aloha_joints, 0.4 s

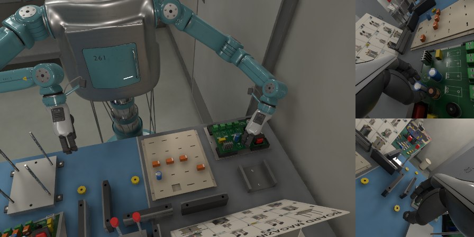R joints 82 47 -77 130 49 -91 78, 445 -157 198, 0 0 -100, 100 0 0, 34, tips 15 23 124, 21 71 125, 4 71 125. L joints 22 55 -5 73 85 -73 -60, 464 474 42, 0 0 -100, -70 71 0, 27, tips 15 -26 125, 24 -69 126, 6 -69 125. Torso joints 362. Base. Camera 1000 47 892, -63 16 -76, 23 97 1
[0.389, 0.951, -0.095, 1.277, 1.481, -1.272, -1.049, 0.28, 0.015, -0.026, 0.125, 0.024, -0.069, 0.126, 0.006, -0.069, 0.125, 1.431, 0.822, -1.348, 2.272, 0.851, -1.594, 1.370, 0.35, 0.015, 0.023, 0.124, 0.021, 0.071, 0.125, 0.004, 0.071, 0.125, 0.362, 0.000, 0.000, 0.000]

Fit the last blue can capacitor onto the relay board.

[0.310, 0.982, -0.068, 1.507, 1.384, -1.192, -0.704, 0.32, 0.015, -0.023, 0.125, 0.024, -0.070, 0.126, 0.006, -0.070, 0.125, 1.431, 0.822, -1.348, 2.272, 0.851, -1.593, 1.369, 0.35, 0.016, 0.022, 0.125, 0.021, 0.071, 0.125, 0.004, 0.071, 0.126, 0.362, 0.000, 0.000, 0.000]
